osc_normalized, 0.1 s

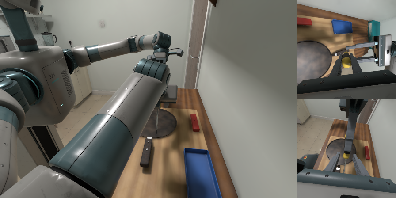R 543 -157 214, 19 68 -71, 96 -26 0, 52. L 552 -122 232, -17 -65 -74, -19 -72 67, 29. Base. Camera 455 -623 505, 9 87 -49, 99 -12 -2

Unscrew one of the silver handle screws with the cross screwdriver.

[-0.040, -0.113, 0.042, 0.000, 0.000, 0.000, 0.18, 0.000, 0.000, 0.000, 0.000, 0.000, 0.000, 1.00, 0.000, 0.000, 0.000]
